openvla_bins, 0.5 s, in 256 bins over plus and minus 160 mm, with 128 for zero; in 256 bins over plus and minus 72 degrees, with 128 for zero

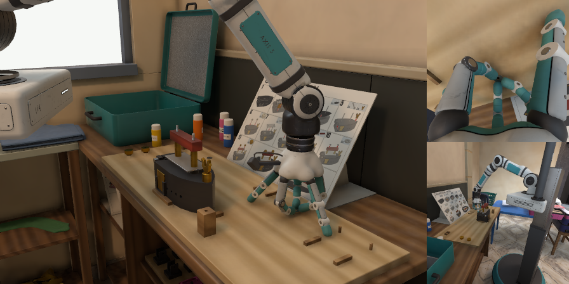R 184 156 890, 0 96 29, 76 -19 63, 12, tips 0 -14 132, 104 -34 137, 8 12 132, -8 11 132, -105 -34 136. Base. Camera 428, -1 -96 -29

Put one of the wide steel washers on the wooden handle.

128 90 116 128 128 128 0 128 128 128 128 128 128 128 128 128 128 128 128 128 128 128 128 128 128
